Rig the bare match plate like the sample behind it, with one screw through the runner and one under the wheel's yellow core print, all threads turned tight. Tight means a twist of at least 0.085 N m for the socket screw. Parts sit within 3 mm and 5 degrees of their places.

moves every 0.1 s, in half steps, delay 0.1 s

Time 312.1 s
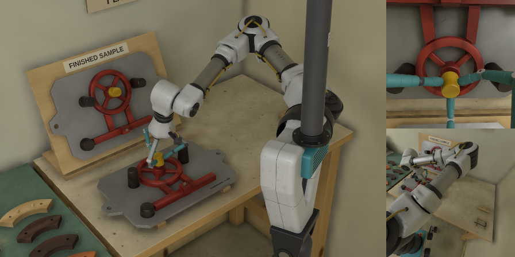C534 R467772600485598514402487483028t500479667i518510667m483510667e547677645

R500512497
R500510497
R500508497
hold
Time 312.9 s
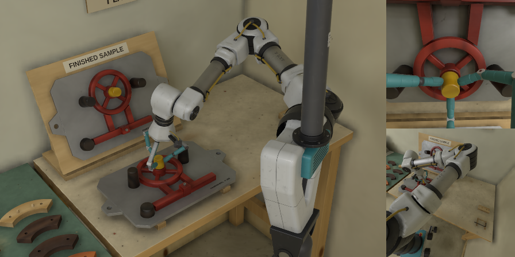C534 R467774600485598515402487483028t500479667i518510667m483510667e547678645

R500498497t500501499i498499499m502499499
Rt500499500i501500500m499500500
Rt500499500i501501500m499501500
Rt500498500i502501500m498501500
Rt500497500i502501500m498501500
Rt500494500i505503500m494503500
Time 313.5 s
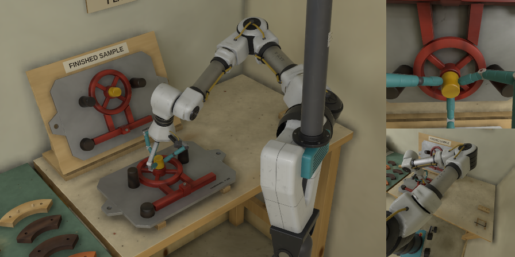C534 R467774600485598515402487483032t500477667i520511667m481511667e547678645

Ri505503500
Rm496503500
hold
hold
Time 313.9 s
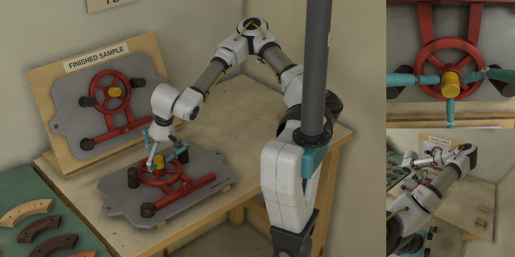C534 R467774600485598515402487483044t500471667i525514667m475515667e547678645

hold
R500494497
R500478497t500500501
R504456495t500497505i503502505m497501505
R513432483t500495508i504503508m496502508
R523414471t500496507e518452494
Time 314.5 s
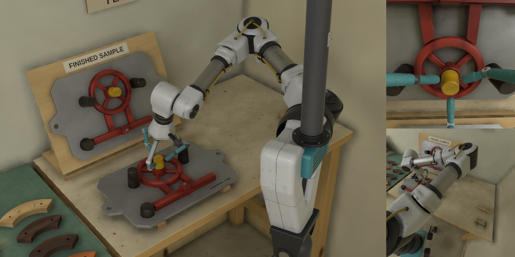C534 R467771600484598514402487483049t500469670i527515670m473515670e548676645

R538404450i501501504e517442490
R549404435m500500501e519438489
R547416435
R538428440
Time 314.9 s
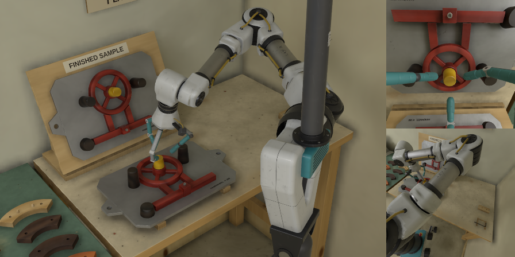C534 R474755591484598515402486483054t500466676i529517676m471517675e550666643

R534442451500500497500
R533450457
R532462465
R527472473
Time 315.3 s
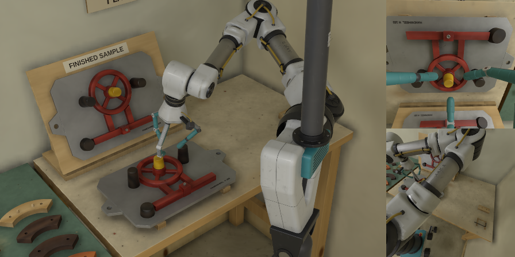C534 R479746584485598515402487483054t500466676i529517676m471517675e550660640

R518484484
hold
R504496495
hold
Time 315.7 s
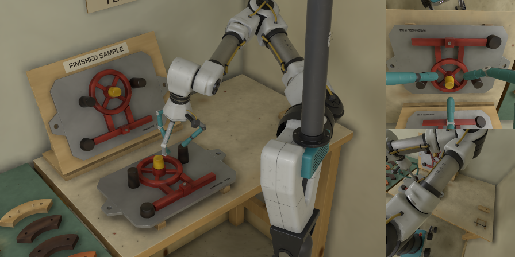C534 R481745583485598515402488483054t500466676i529517676m471517675e551659640

hold
hold
hold
R502498496
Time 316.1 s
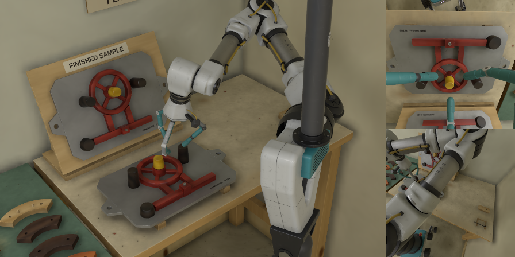C534 R481744583485598515402488483054t500466676i529517676m471517675e551659640

hold
hold
hold
hold
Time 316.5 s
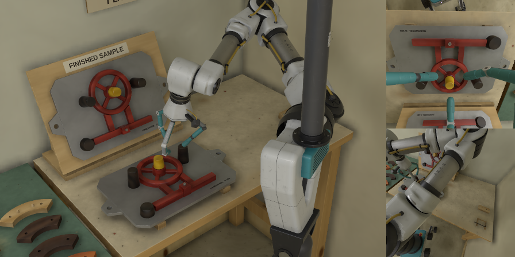C534 R481744583485598515402488483054t500466676i529517676m471517675e551659640

done
